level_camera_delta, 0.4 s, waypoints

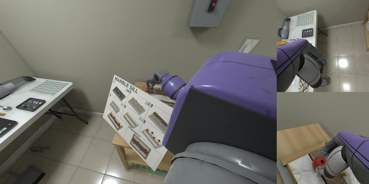R 94 491 586, 0 100 1, -26 -1 97, 17, tips 15 31 124, 24 63 125, 7 63 125, -10 43 56. L -563 46 23, 14 91 -40, 30 -42 -85, 30, tips 15 -24 125, 23 -69 125, 6 -69 125, -10 -40 66. Base. Head -49 41. Camera 549, 0 66 75, 100 0 0

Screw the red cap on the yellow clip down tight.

R499498500499453500505t500497500i500502500m500503500r500499500 L500500500500500500499t500500500m500500501r500500500 E501500
